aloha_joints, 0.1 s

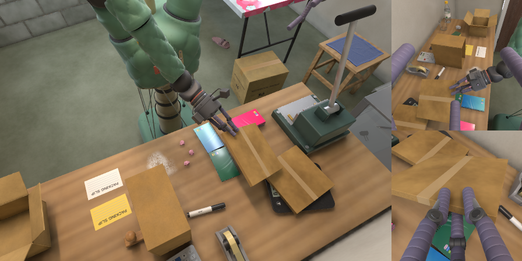R joints -11 33 49 88 -6 -49 111, 619 53 166, 83 40 -40, 55 -46 70, 18. L joints 21 10 16 87 58 80 89, 550 198 517, 26 -93 -25, -84 -35 42, 102. Torso joints 324. Camera 934 -231 819, -48 23 -85, 43 91 0
[0.362, 0.178, 0.272, 1.515, 1.013, 1.388, 1.546, 1.00, -0.195, 0.570, 0.858, 1.531, -0.103, -0.858, 1.936, 0.18, 0.324]

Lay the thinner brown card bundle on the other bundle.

[0.362, 0.178, 0.272, 1.515, 1.013, 1.390, 1.546, 1.00, -0.202, 0.724, 0.804, 1.370, -0.198, -0.845, 2.190, 0.00, 0.324]
